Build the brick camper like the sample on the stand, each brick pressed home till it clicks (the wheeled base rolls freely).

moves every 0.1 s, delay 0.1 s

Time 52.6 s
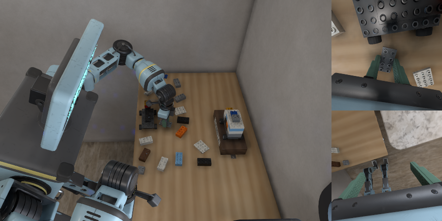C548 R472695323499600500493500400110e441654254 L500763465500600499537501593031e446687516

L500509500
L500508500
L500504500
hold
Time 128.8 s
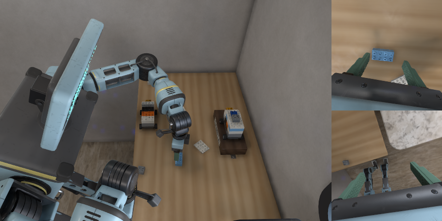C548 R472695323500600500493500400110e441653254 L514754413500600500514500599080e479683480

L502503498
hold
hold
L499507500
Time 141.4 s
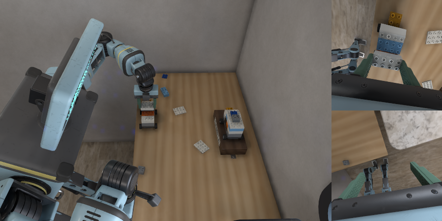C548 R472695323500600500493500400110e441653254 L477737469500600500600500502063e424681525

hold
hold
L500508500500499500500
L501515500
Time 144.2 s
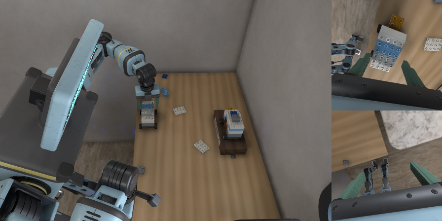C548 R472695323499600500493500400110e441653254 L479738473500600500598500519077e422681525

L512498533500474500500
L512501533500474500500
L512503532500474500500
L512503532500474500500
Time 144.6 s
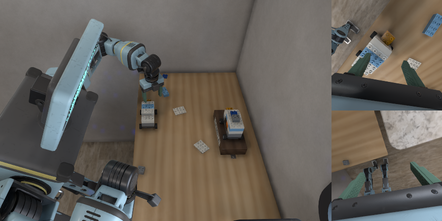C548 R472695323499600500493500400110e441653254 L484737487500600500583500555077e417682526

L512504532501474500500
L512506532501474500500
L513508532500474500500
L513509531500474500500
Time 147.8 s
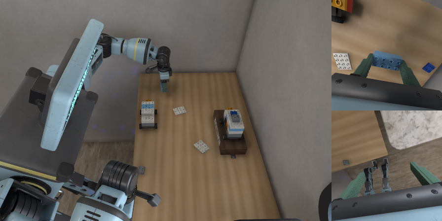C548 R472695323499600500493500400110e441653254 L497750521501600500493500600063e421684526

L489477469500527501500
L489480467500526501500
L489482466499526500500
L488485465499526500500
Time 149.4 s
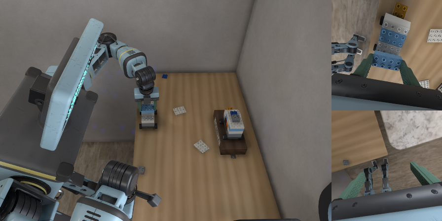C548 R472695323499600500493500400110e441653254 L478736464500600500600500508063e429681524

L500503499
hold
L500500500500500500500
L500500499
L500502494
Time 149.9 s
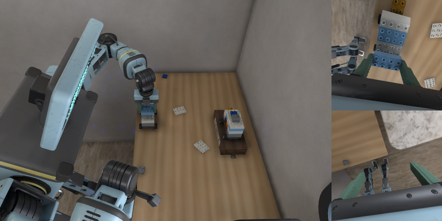C548 R472695323499600500493500400110e441653254 L478738463500600500600500503063e429682523

L500504489500499500500
L500508492
L500512497
L500512501
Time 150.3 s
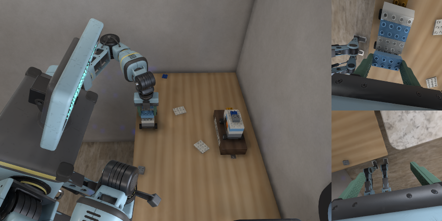C548 R472695323499600500493500400110e441653254 L478741460500600500600500503063e432682522

L500509502
L500507502
L500506501
L500507501
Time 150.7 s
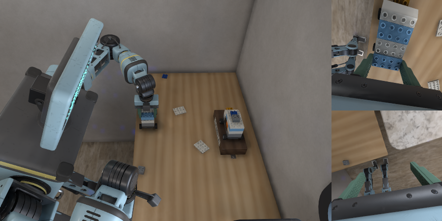C548 R472695323499600500493500400110e441653254 L477745460500600500600500503063e432684523

L500509500
L499513500500500501500
L499517501
L499515501
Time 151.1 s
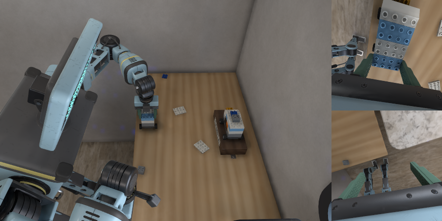C548 R472695323500600500493500400110e441653254 L477746460500600500600500503063e432684522

hold
hold
L499508502
L500502502500500500514
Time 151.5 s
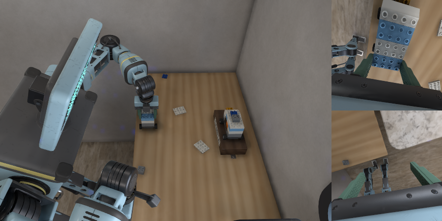C548 R472695323500600500493500400110e441653254 L477746460500600500600500503063e432684522

L500501501
L500500500
hold
L500497500
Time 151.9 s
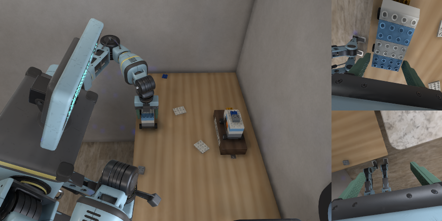C548 R472695323499600500493500400110e441653254 L477746461500600500600500503077e431684523

L500489500
L503481499500501500500
L516478493500508500500
L531480485500515500500e533492486
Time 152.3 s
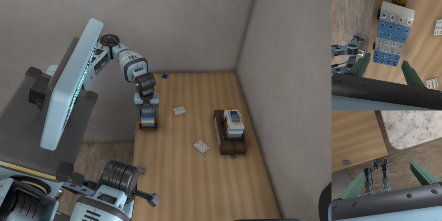C548 R472695323500600500493500400110e441653254 L479740460500600500600500501077e432683523

L545490479500518500500e544493479
L552500476500519500492e548498472
L554508475500519500500e547502468
L554512475500519500500e542503468
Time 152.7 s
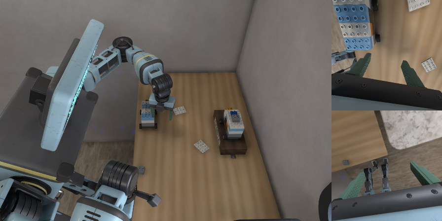C548 R472695323500600500493500400110e441653254 L499737451500600500597500474069e449681514

L553517476500519500500e540507464
L553517476500519499493e536508462
L552519476500519499500e533508460
L551523476500519499500e531510457
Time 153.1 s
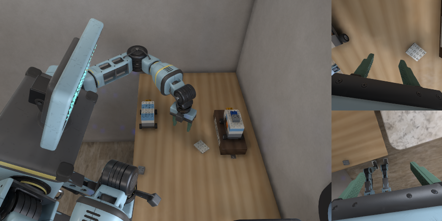C548 R472695323500600500493500400110e441653254 L522744441499600500585501448062e467683498

L548524478499519499500
L542523481499518499500
L530522487500516499500
L518520492500512499500
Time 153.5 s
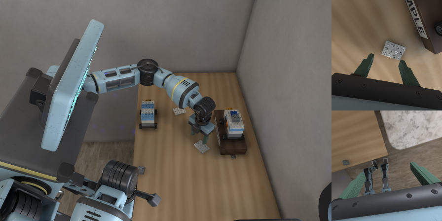C548 R472695323500600500493500400110e441653254 L541753432499600500568501426062e479688479

L508513497500507499500
hold
hold
hold
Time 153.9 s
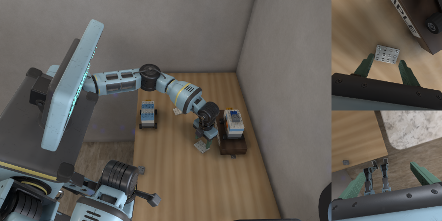C548 R472695323500600500493500400110e441653254 L544758430500600500561500420062e481691473

L500507500
L500514500
L500517499
L500516499
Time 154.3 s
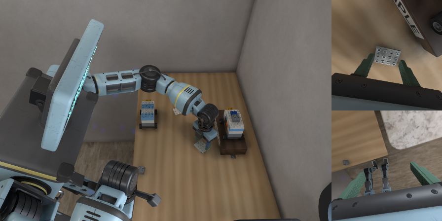C548 R472695323499600500493500400110e441653254 L544761430500600500561500421062e481692473

L500511500
L500506501500500500460
L500502500500500500460
L500501500500500500460
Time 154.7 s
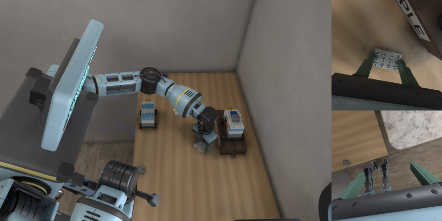C548 R472695323500600500493500400110e441653254 L544765430500600500561500421057e481695472

L500501500500500500490
L500500500500500500490
L500494500500500500490
L498484501500499500500
L491471506500494500500
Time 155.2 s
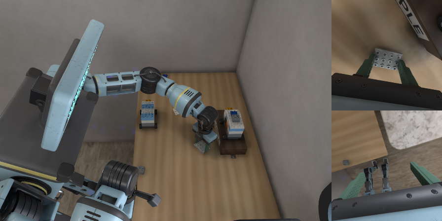C548 R472695323499600500493500400110e441653254 L544763430500600500561500421056e481694472

L482464512500488500500
L471464520500484500500
L462469526500483501500
L457475529500484501500
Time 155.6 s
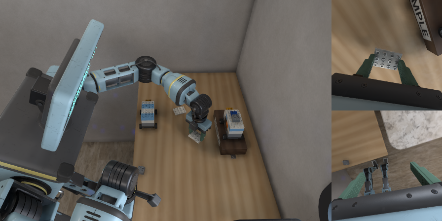C548 R472695323499600500493500400110e441653254 L535749437501600500575500434056e477687484

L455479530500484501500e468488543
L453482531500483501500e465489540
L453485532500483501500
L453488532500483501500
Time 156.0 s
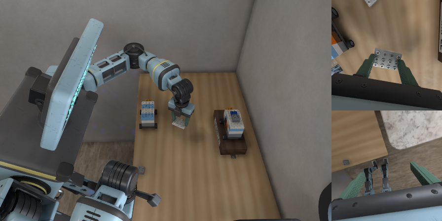C548 R472695323499600500493500400110e441653254 L515739449501600500589499454056e463682503

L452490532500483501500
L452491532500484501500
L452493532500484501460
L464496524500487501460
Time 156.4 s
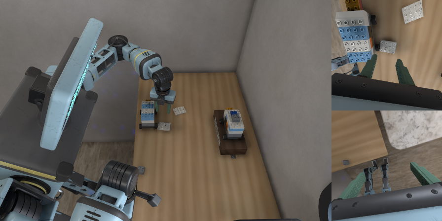C548 R472695323499600500493500400110e441653254 L494735463501600500597499477046e443681517

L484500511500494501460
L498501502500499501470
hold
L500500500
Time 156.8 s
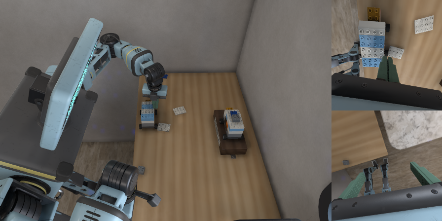C548 R472695323499600500493500400110e441653254 L488735468500600500599500486000e433681522

hold
L501500501500503500500
L506502504500510500500
L510504508500516500510
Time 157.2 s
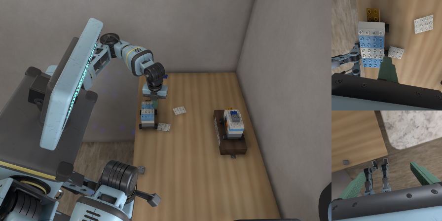C548 R472695323499600500493500400110e441653254 L488735468500600500598500482000e433681522

L514506511500521500509
L516507511500525500515
L517509510500526499500
L517511507499526499513
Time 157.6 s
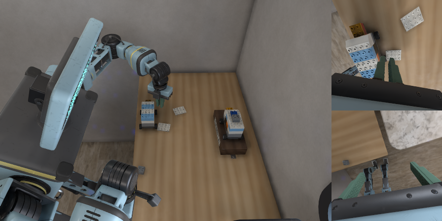C548 R472695323499600500493500400110e441653254 L494737473500600500587500451015e434682522

L515514503500525500500
L512515498500525500507
L508516492500526500500
L504516488500526499508e510501495
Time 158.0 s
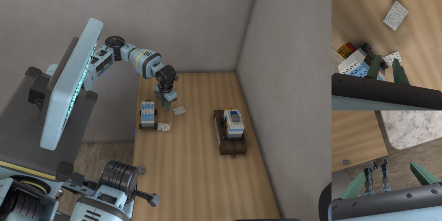C548 R472695323499600500493500400110e441653254 L500744473499600500562500422030e438684520

L500516485500525499500
L497514484500525500508
L495514484500525500500
L495514485500525500500
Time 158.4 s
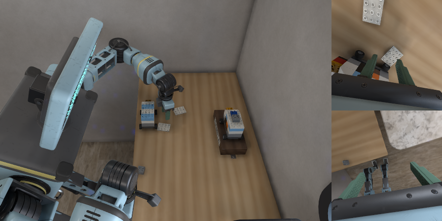C548 R472695323499600500493500400110e441652254 L500750467500600500528500404046e442685518

L495513486500525500500
L496512489500524500500
L497510493500520500500
L499507496499514500500
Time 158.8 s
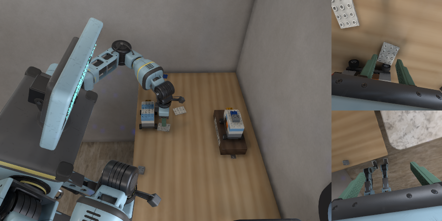C548 R472695323499600500493500400110e441652254 L498756461500600500491500400046e445688516

L500504499499507499500
hold
hold
hold
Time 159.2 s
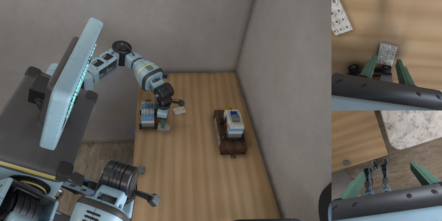C548 R472695323499600500493500400110e441652254 L498757461500600499482500402046e445688516

L499506500
L499513500
L499516500501500501500
L500516500
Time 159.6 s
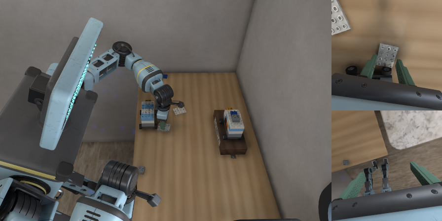C548 R472695323499600500493500400110e441652254 L497761461500600500482500402046e445689516

L500511500
L500506500500499500460e501498500
L500502500500500499460
L500501500500500500460
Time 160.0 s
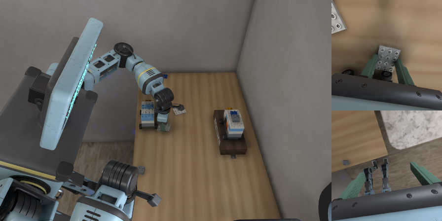C548 R472695323499600500493500400110e441653254 L497765461500600500482500402041e446690515

L500501500500500500490
L500500500500500500490
L499493500500500500490
L501484502
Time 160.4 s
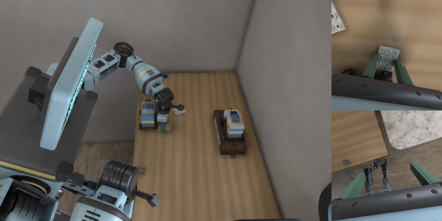C548 R472695323499600500493500400110e441653254 L497765461500600500482500402041e446690515

L506472513500498500500
L511464527499496500500
L514464541499495500500
L514466550500495500500
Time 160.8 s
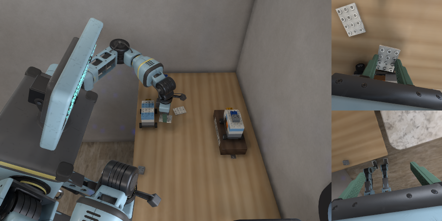C548 R472695323499600500493500400110e441653254 L501752469500600500486500401041e443686517

L506467552500495500500
L494467546500495500500
L472473520501495500500
L454482491501495500500
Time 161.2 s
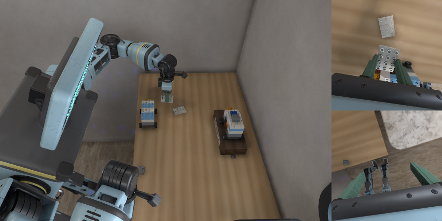C548 R472695323499600500493500400110e441653254 L501738489500600499494499400041e432682522

L450491474501495500500
L456499468500496501500
L468506472500496501500
L479508480500497501500
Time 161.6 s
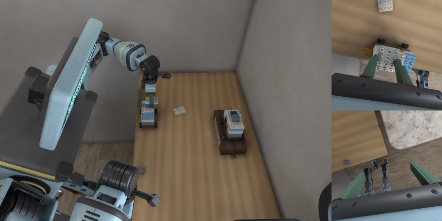C548 R472695323499600500493500400110e441653254 L481734478501600500500500400041e420681526

L489506489499498501500
hold
hold
hold
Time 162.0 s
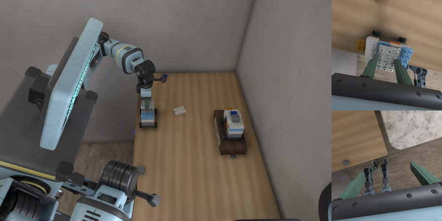C548 R472695323499600500493500400110e441653254 L477736474500600500503500400041e419682526

hold
Re500504500 L500501503e499505500
L501503506
L500506504
L500508501
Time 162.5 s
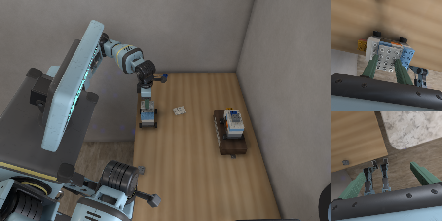C548 R472696323499600500493500400110e441654254 L477737476500600500503500400041e418683526

L500509500
L501507500
L501507500
L500509500
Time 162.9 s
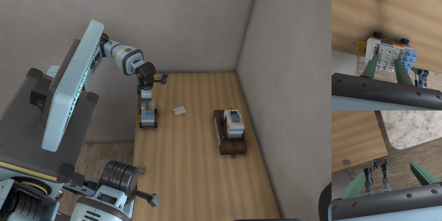C548 R472695323500600500493500400110e441653254 L477740476500600500503500400041e418683526

L500512500
L500514500500500501500
L500515501
L499516501
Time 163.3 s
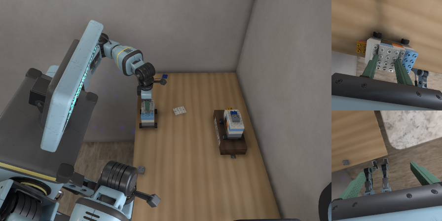C548 R472695323500600500493500400110e441653254 L477741476500600500503500400041e419683526

L499518501
L499520501499500502500
hold
hold
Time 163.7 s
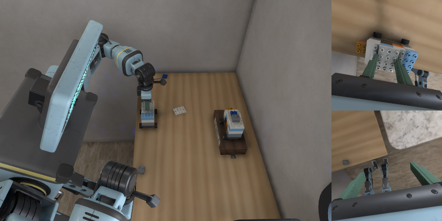C548 R471695323500600500493500400110e441653254 L477741475500600500503500400041e419683526

L500511502500500501500
L500503502500500501513
L500501502
L500501501500500500500
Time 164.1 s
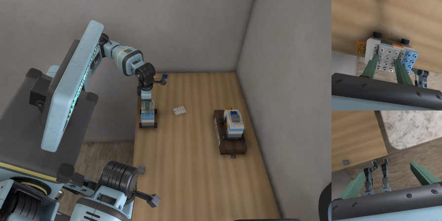C548 R472695323499600500493500400110e441654254 L477741476500600500503500400049e418683526

hold
L501500500
L500495500
L501490500500498500500
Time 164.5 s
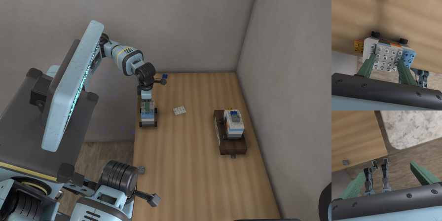C548 R472695323500600500493500400110e441653254 L477741476500600500503500400054e418683526

L507488502500490500500
L514489504500481500500
L521494506500476500500
L524499508500474500500
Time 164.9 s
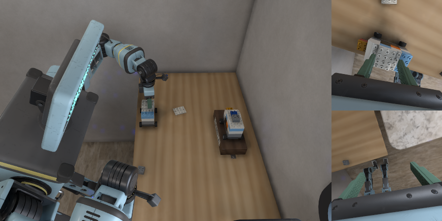C548 R472695323500600500493500400110e441653254 L480736477500600500518500402054e420683526

L525503508500474500500
L525505508500474500500
L525506508500474500500
L525507508500475500500
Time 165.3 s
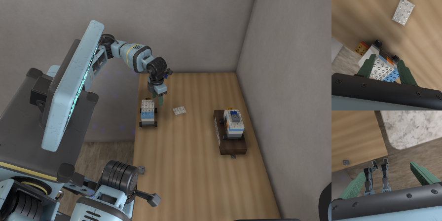C548 R472695323500600500493500400110e441653254 L491737481500600500555500416054e427684524

L524509508500475500500
L523510507501474500500e516501494
L523511507501474500500e515501494
L524511507500475499500e516503493
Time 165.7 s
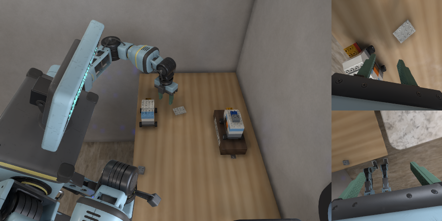C548 R472695323500600500493500400110e441653254 L501741484499600500583501444054e434685522

L523513507500475500500e515504493
L522514507500474500508e514505493
L520516506500474500500e513505493
L518517506500475500500e513504493
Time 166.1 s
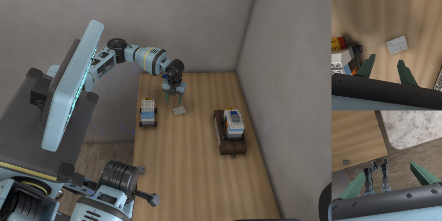C548 R472695323499600500493500400110e441653254 L512746487500600500598500479061e441687518

L516518505501475500500
L512518504501475500500
L507516502500478499500
L503511501500483499500
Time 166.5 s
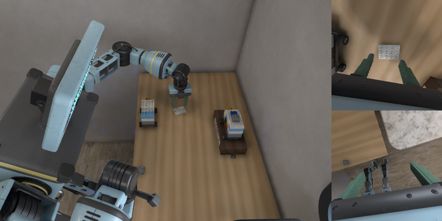C548 R472695323499600500493500400110e441654254 L518754489499600500598501518062e447689515

L501506500500491500500
hold
L500500500
hold
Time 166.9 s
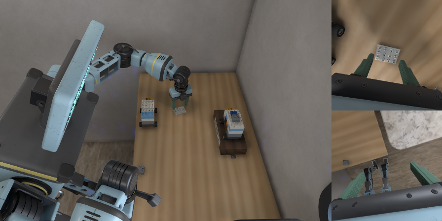C548 R472695323499600500493500400110e441654254 L519757490500600500594500533062e447690515

L500501500
L500507500
L501513500500501500500
L501516500
L500516500
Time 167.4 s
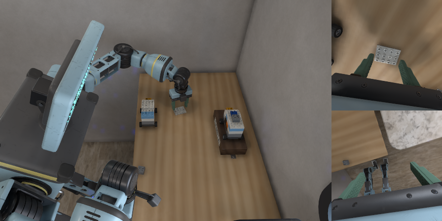C548 R472695323499600500493500400110e441654254 L519760490500600500595500533062e447691515

L500512500
L500506501500500500460
L500502501500500500460
L500501500500500500460
